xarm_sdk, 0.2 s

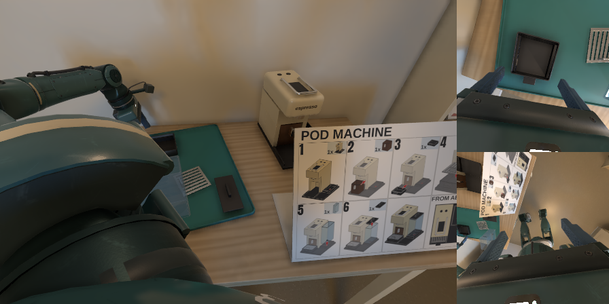R 411 -64 552, 0 0 -100, 0 -100 0, 110. L 239 684 80, 25 -10 -96, -39 -92 0, 110. Base. Head 50 41. Camera 83 65 507, 48 58 -66, 77 -64 0
right.set_servo_cartesian([411.3, -64.1, 551.7, -179.9, -0.1, 0.0])
right.set_gripper_position(850)
left.set_servo_cartesian([239.2, 684.4, 79.7, -180.0, -15.4, -22.9])
left.set_gripper_position(850)
base.move(0.0, 0.0, 0.0)
head.move(50.4, 41.2)

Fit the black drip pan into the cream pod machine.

right.set_servo_cartesian([411.4, -63.9, 551.7, -179.9, -0.1, 0.0])
left.set_servo_cartesian([242.1, 683.4, 57.7, -180.1, -15.9, -22.9])
base.move(0.1, 0.0, 0.0)
